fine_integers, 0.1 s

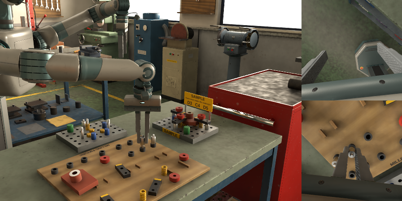R 712 -379 57, 0 0 -100, -100 -1 0, 17. L 556 259 273, 0 0 -100, 0 -100 0, 128. Base. Camera 784 -1407 540, -4 95 -31, 100 5 1
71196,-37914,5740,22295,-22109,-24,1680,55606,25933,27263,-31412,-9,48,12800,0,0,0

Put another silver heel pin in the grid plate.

70101,-37651,10595,22299,-22113,-12,877,55585,25962,27269,-31416,-8,25,12800,-2,6,4
